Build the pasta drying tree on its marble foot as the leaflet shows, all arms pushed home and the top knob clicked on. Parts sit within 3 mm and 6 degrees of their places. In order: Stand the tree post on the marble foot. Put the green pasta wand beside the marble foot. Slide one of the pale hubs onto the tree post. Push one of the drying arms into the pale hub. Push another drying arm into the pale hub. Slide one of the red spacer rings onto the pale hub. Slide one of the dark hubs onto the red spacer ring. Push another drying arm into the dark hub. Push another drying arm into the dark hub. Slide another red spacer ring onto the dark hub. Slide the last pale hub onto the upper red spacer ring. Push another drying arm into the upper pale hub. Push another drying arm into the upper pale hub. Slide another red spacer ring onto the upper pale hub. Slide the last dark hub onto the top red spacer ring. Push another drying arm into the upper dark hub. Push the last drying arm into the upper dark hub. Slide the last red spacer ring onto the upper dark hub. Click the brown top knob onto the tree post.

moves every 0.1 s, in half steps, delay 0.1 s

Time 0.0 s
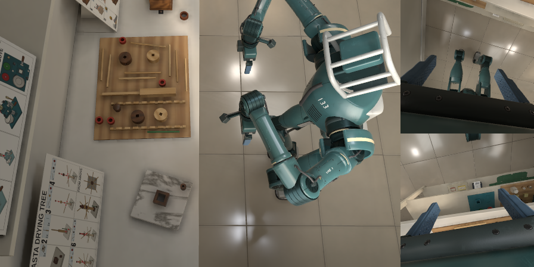C570 R546855463500600501505501400110e578811530 L539830376500600500494500600110e575788312

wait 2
R497500497499500503500
R488502492496500506500
R480504489493500509500
R472504486490498513500
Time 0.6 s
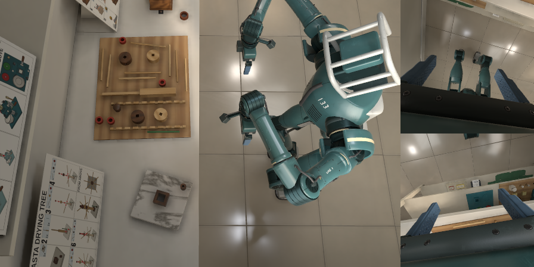C570 R544856461496600498505499400110e578811530 L539830376500600500494500600110e575788312

R465502480487498516500
R457502475485498521500e503498501
R451500471484496524500e503496503
R444494469482494529500e503502503
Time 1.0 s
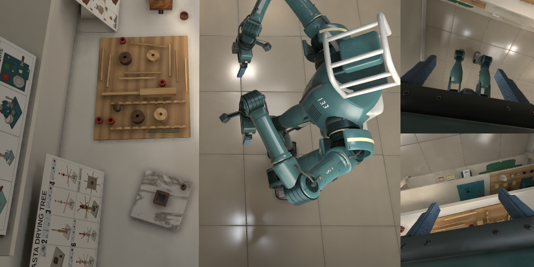C570 R535856456482598488508490401110e578812530 L539830376500600500494500600110e575788312

R439490467479494533500e503508503
R435484464479492537500e503508503
R432476461478488540500e503506503
R431468460477484544500e506502504
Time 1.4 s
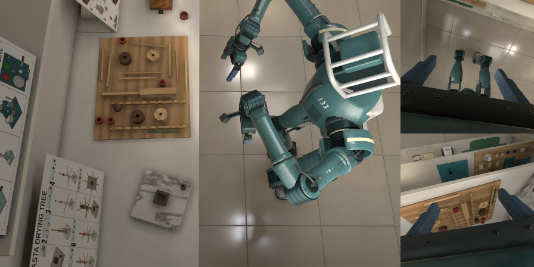C570 R522853449460587473519479404110e578813530 L539830376500600500494500600110e575788312

R430460458477482549500e507504506
R436448455477478553500e503510503
R444436454478476557500e503510503
R454424452481472562500e507504506
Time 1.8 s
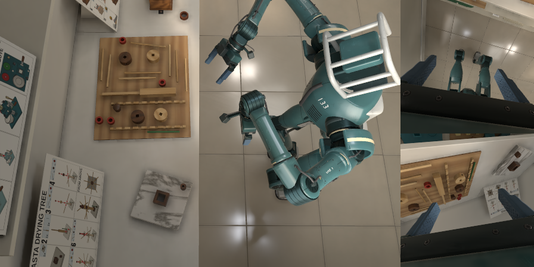C570 R508843440437562453542476412110e579814531 L539830376500600500494500600110e575788312

R468414450484468565500e507502506
R485404448486462571500e503506503
R505396446491458577500e504504505
R531394444495454580500e500504500
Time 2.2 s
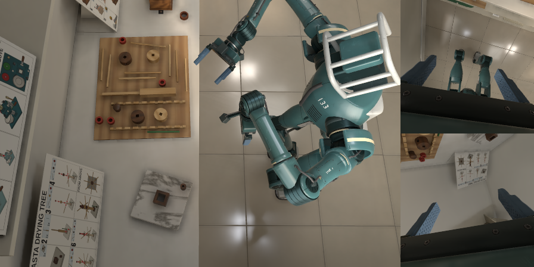C570 R504824429432523431571498429110e580815532 L539830376500600500494500600110e575788312

R558396441501450584500e500502500
R580410443508446586500
R598430448514446585500
R605454456517446582500e497498499
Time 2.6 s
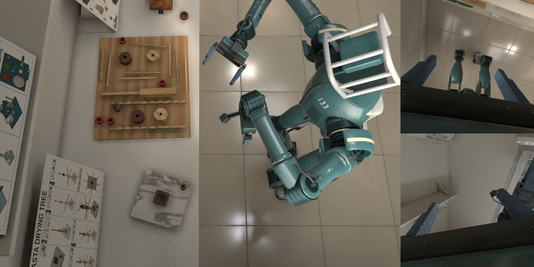C570 R519805417459494409578549461110e580814532 L539830376500600500494500600110e575788312

R610480462523446579500e495500498
R608510474530448576500e494500496
R600534486535450574500e497494497
R586554499540454570500e496494495
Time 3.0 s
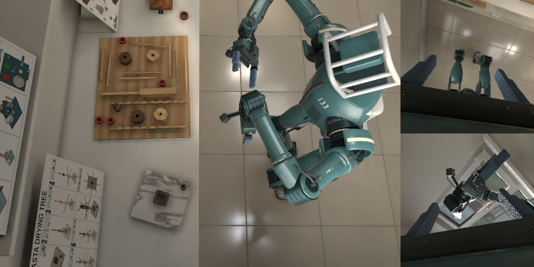C570 R542806411498503400546589502110e579813531 L539830376500600500494500600110e575788312

R569568510543458567500e496494495
R549580523548462562500e497494497
R529584533550466557500e496490495
R510584544551470554500e497492497
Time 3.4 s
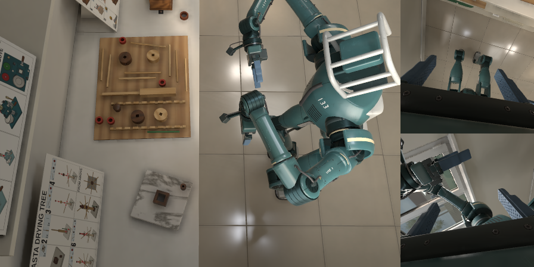C570 R553822415516540410497592540110e578812530 L539830376500600500494500600110e575788312

R494582552552474552500e496492495
R480572561552480547500e497494497
R469562565551486544500e496496495
R461550568549490540500e497496497
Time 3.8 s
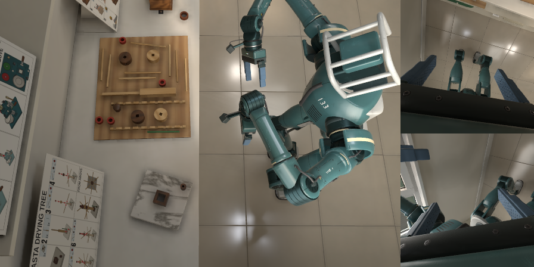C570 R549837427509575434461564567110e578811529 L539830376500600500494500600110e575788312

R458538565545494535500e495494493
R455528564544496532500e497494497
R458518561539500527500e497496497
R461510557534502525500
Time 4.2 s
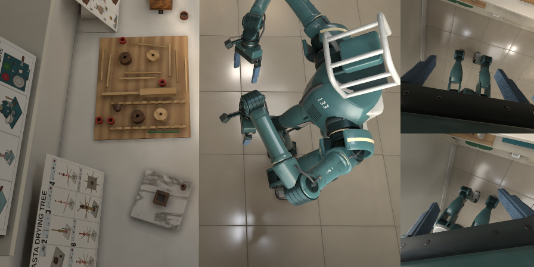C570 R541843441492591460448530580110e577810529 L539830376500600500494500600110e575788312

R465506551531502522500
R470502543525502518500
R476498536521502513500e497500497
R480496530517502510500e494504496
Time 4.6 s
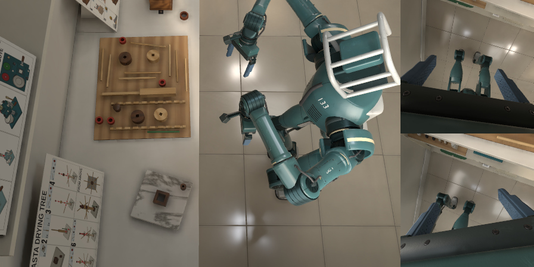C570 R534843451479595479447507584110e577809529 L539830376500600500494500600110e575788312

R487498521512502508500
R492498512507502506500
hold
R500500500
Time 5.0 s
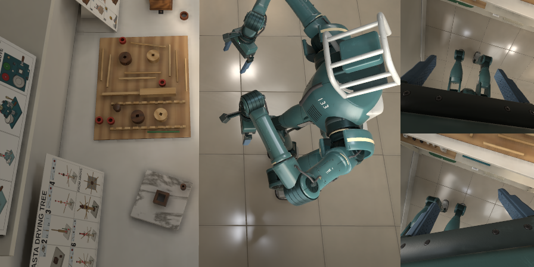C570 R532843454475595485448500585110e577809528 L539830376500600500494500600110e575788312

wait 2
B500499501
B501497505
B503493512
B505489519
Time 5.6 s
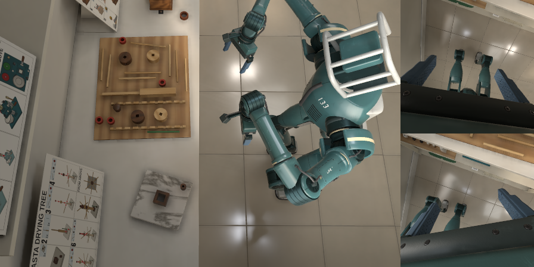C570 R531843453475595484446500584110e575809529 L539830376500600501493499600110e576788312

B507484526
B509480532
B511477538
B512474544
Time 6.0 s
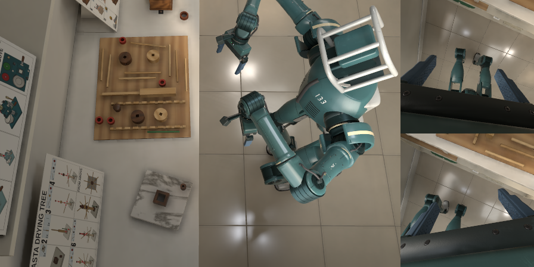C570 R524843451476595482439500579110e560809530 L539830375500600501484499599110e581788314

B513471549
B515469553
B516467557
B518465561
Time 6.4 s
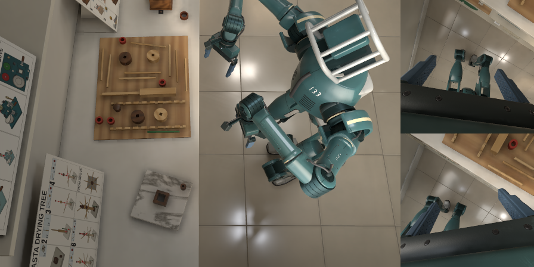C570 R512843446479595479428500569110e536809529 L539830373500600501469499595110e590788319

B518463563
B518462564
B518461565
B519462565
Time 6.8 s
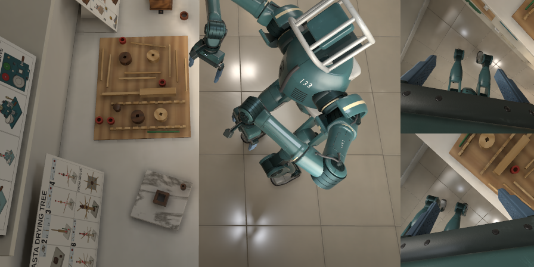C570 R499843437484595475416500554110e507809523 L539830370500600501452499587110e599788327

B519462565
B519462565
B518463562
B517465559
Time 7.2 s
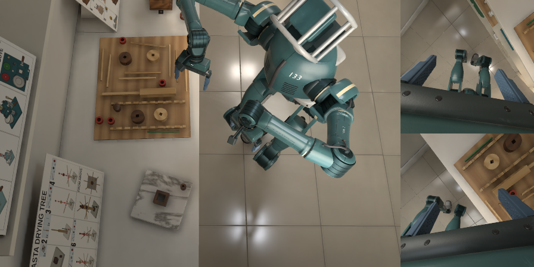C570 R487843425489595473407500537110e479809512 L539830367500600500436499577110e606788336

B516467556
B514470552
B513473547
B512475542
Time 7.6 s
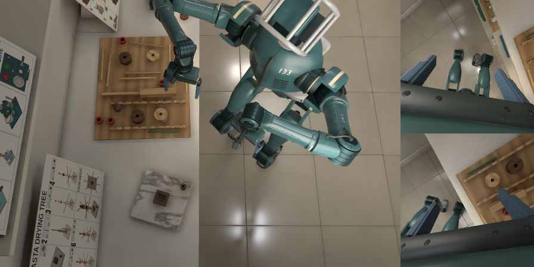C570 R480843414493595471403500523110e458809498 L540830365500600500425499566110e611788345

B510478536
B508481531
B506486525
B505490518
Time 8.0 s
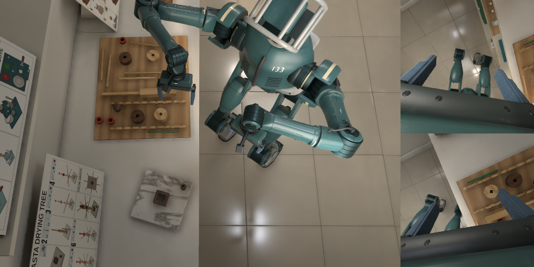C570 R476843408496595471401500514110e448809491 L540830364500600500419500559110e612788349

B503494511
hold
hold
hold
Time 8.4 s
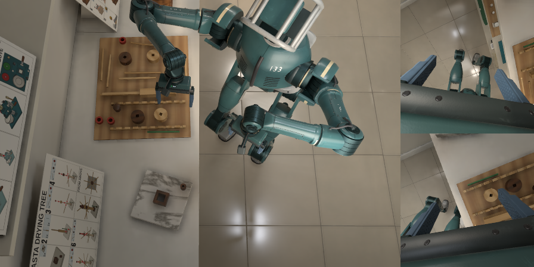C570 R475843406496595470401500512110e444809487 L541830363500600500418500557110e613788351

hold
hold
R493510509506508500460 L511498500495506504500
R484522520512518497460 L522494501492510506500
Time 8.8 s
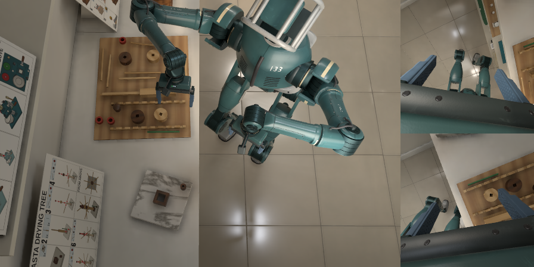C570 R475844406496596472401500513106e444809487 L541830363499600499419499558110e614788351

R473540535522534495460 L533492501487516510500
R464554548529548492460 L538490502485520511500
R459564556536556487460 L542490502484520513500
R458566559536558483464 L542488502485520515500
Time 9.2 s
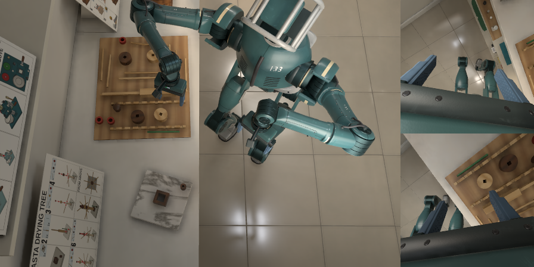C570 R468854416497600492410500543070e444812489 L549828364490599490427500568110e625789352

R462564559533558480500 L543490504485522515500
R464562559529558477500 L543490504486522514500
R464564559528558473500 L543488504486522514500
R465562556524558470500 L540488503487520516500
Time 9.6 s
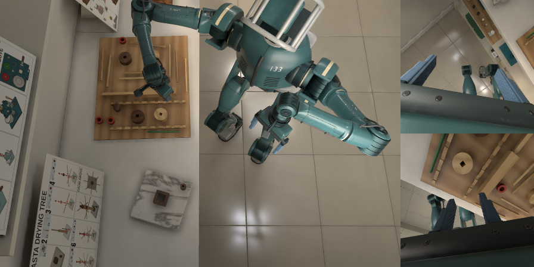C570 R461866427512599511432500574043e443817494 L557826364478596483437500578110e636793353

R466560553521558467500 L538488503487520516500
R466560553517558467500 L541488505487520516500
R468558548512556467500 L541488505490520517500
R470554543508552468500 L539488505492520516500
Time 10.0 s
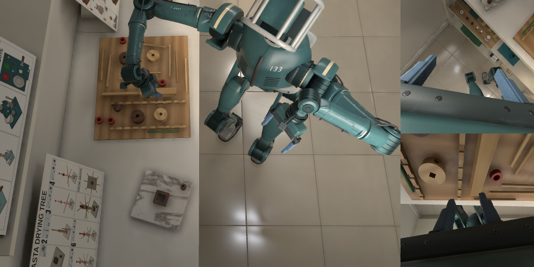C570 R454881440544589512474500597043e445825507 L566823365461590478451500587110e654802357

R476540530504540474500 L535490505493518514500
R483526520502524484500 L526492504494514511500
R491512510501512493500 L514496503497508508500
L504498500499502503500
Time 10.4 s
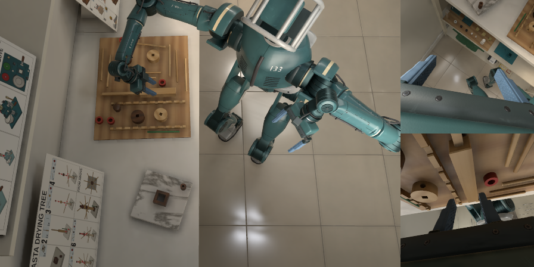C570 R450887445557582503495500600043e447827512 L572821366451585479461500592110e663810362

R499500498500500500500
hold
R500502500
R500512504
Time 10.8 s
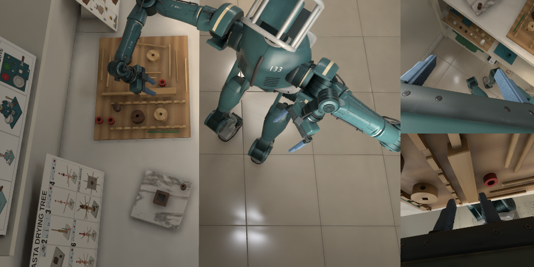C570 R450887445557582503495500600043e447827511 L572821366451585479460500592110e663810362

R500526506501500502500
R498546505
R500558504e495506489
R499552503e495500487
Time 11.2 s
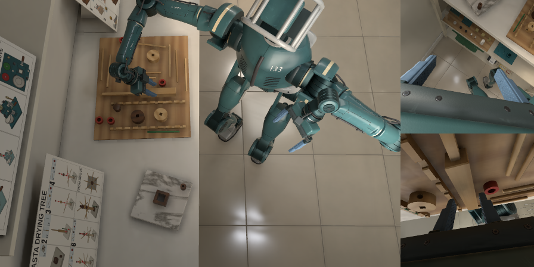C570 R450894446557582503495500600043e447828511 L572821366451585479460500592110e663809362

R500536500e497504488
R499518498501500502500
R500508500
hold
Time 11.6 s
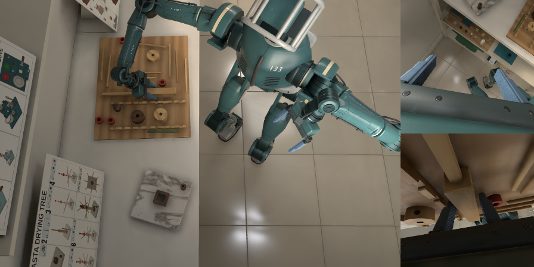C570 R450901446556583504494499600043e446829509 L572821366451585479460500592110e663809362

hold
R500500500500500500460
R500500500500500500460
R500500500500500500460
R500498500500500500467
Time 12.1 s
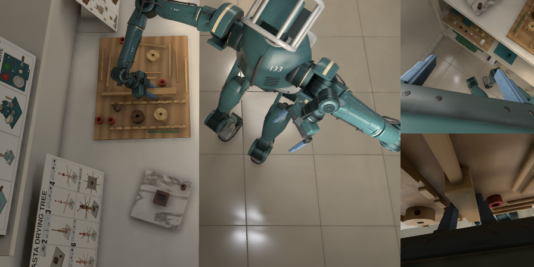C570 R450901446556583504495499600029e446829509 L572821366451585479460500592110e663809362

hold
hold
R500500500
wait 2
R500482500
R500462500
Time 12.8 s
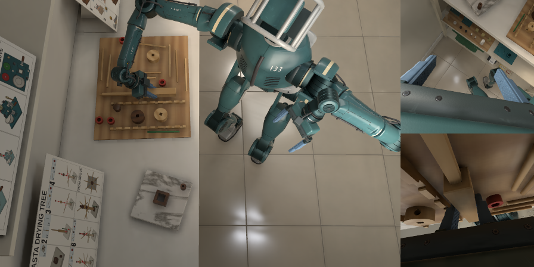C570 R450900446556583504495499600029e446829510 L572821366451585479460500592110e663809362

R500434500
R500414496499498503500
R503412471498490512500
R506426441497480523500
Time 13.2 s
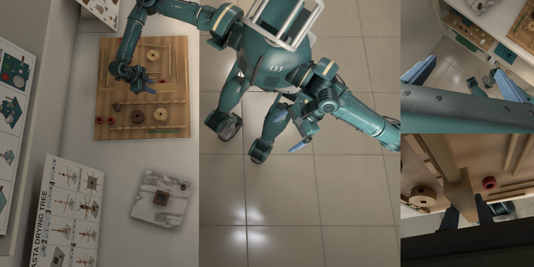C570 R450886445555584504494500600029e447827512 L572821366451585479460500592110e663809362

R509444412495470535500
R507456393494466542500e481464404
R509460381488464544500
R507464378484464544500
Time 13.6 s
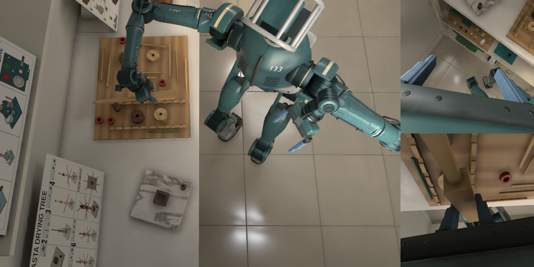C570 R451874423526596510469499595029e443820492 L572821366451585479460500592110e663810362

R508468375480464545500
R508470373477464544500
R510472370474462541500
R511476365471462538500
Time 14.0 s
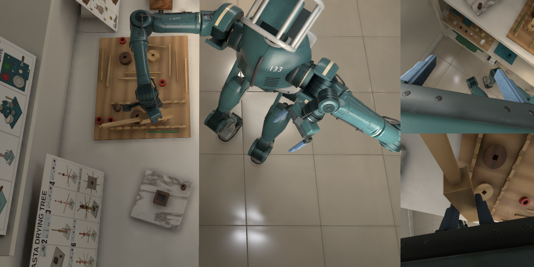C570 R453867396493600497445499583029e444814472 L572821366451585479460500592110e663809362

R511480365466462538500e522480428
R512482363463460537500
R512484363462460533500
R515488359460460530500
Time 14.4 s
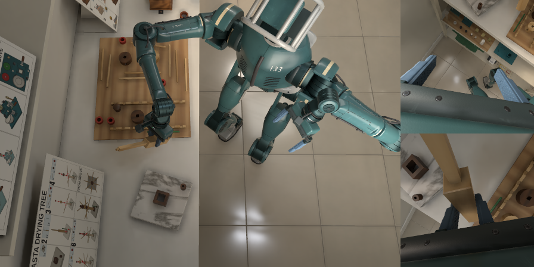C570 R455863367473591469424499565029e449811456 L572821366451585479460500592110e663809362

R517492359458462529500
R519496364454462526500
R519500369455462521500
R516502378458466518500e521534461
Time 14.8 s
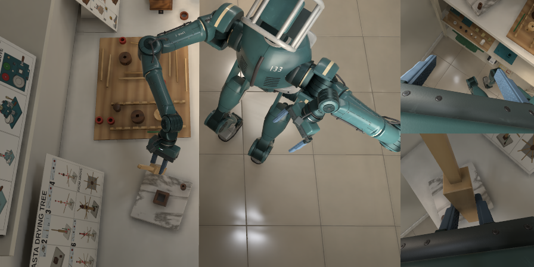C570 R459862338471571436409499541029e454817445 L572821366451585479460500592110e663809362

R511502408466474512500
R509504444477482507500
R503502475 L501500502
R499502492
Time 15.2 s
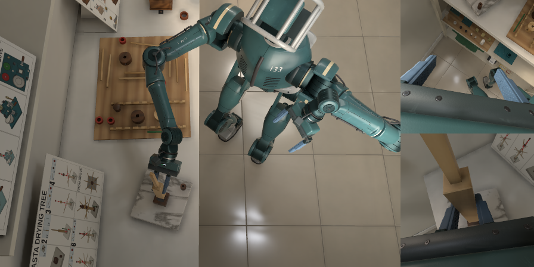C570 R461863324476558422404499528029e457821440 L572821366451585479460500592110e663810362

hold
hold
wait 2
R498508501
R496518500498500501500
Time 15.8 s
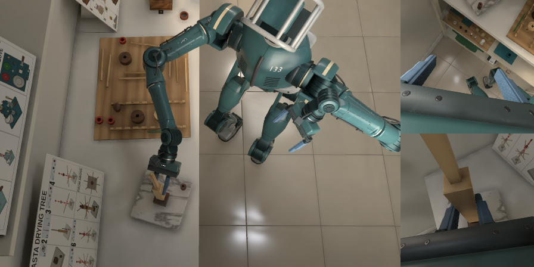C570 R461863324476557422404499528029e457822440 L572821366451585479460500592110e663810362

R494526500
R496530500
R498526501
R500520500
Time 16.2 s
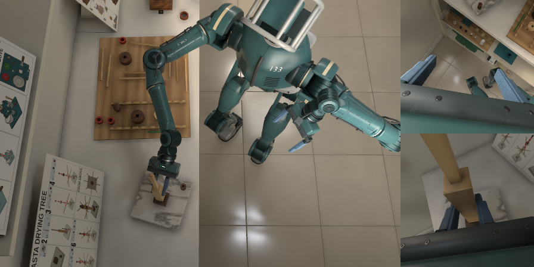C570 R460868324476557421404499528029e457825440 L572821366451585479460500592110e663810362

R498514501
hold
R498498501501500502500
hold
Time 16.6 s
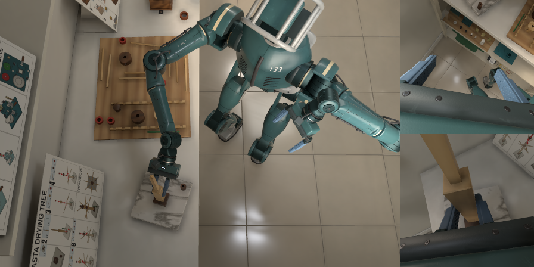C570 R460870324477557421404499528029e457826440 L572821366451585479460500592110e663810362

hold
R498512501
R498526501
R498532501
R498528501
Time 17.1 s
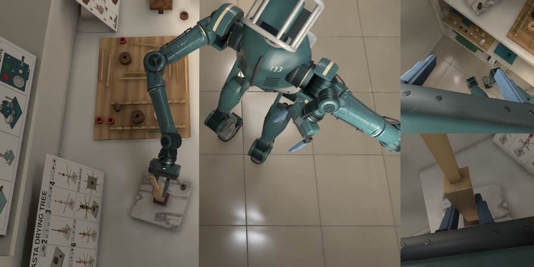C570 R460874324477557421404499528029e457829440 L572821366451585479460500592110e663810362

R498516501
R498508501501500502514
hold
hold
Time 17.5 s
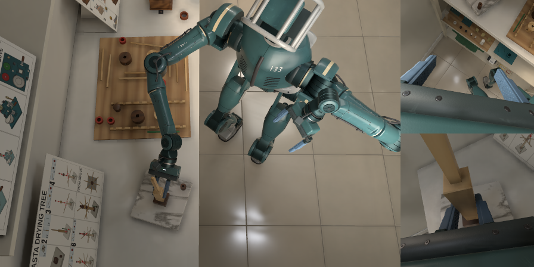C570 R460876324476557421404498528038e457830440 L572821366451585479460500592110e663810362

hold
hold
hold
hold
R505490513
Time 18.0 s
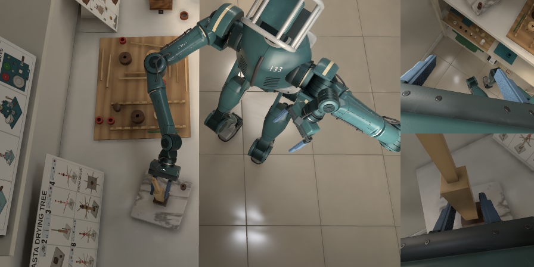C570 R460877324476557421404498528043e457830440 L572821366451585479460500592110e663810362

R509478531e481482527
R513458557e469470545 Le503496503
R519448577502502499460e466462558
R517458586507510497460
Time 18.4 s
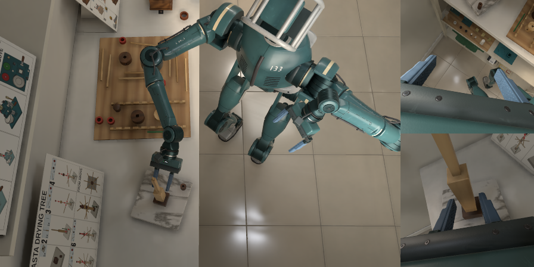C570 R463869335476557421404498528039e452825448 L572822366451585479460500592110e663810362

R509480583515520494461
R497510581524534490500
R487532583532544484500
R486542586535550481500
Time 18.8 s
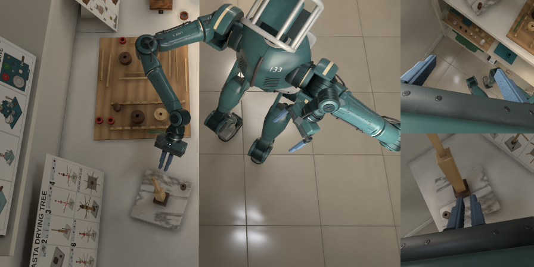C570 R463869352465570437412499548003e449821454 L572821366451585479460500592110e663810362

R485544589534554477500
R490544589532554473500
R491542586531554470500e495504509
R493542587527554467500e492508516
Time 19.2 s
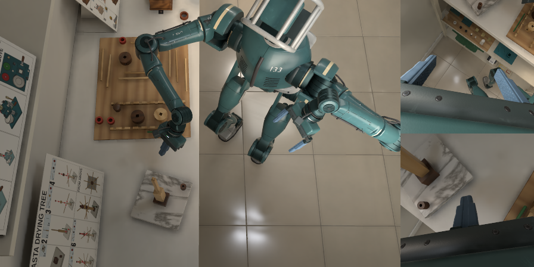C570 R461878371462587469437500578000e449821455 L572821366451585479460500592110e663809362

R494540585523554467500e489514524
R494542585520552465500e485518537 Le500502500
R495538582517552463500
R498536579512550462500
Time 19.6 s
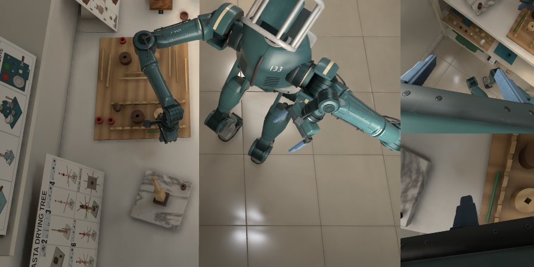C570 R460886388479597494471500596000e446825462 L572822366451585479460500592110e663809362

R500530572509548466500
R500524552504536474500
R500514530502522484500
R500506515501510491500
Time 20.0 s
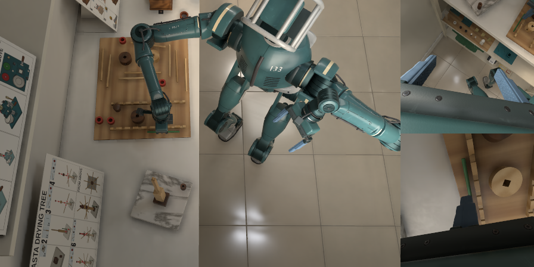C570 R460891400497600501497499600000e443829472 L572821366451585479460500592110e663809362

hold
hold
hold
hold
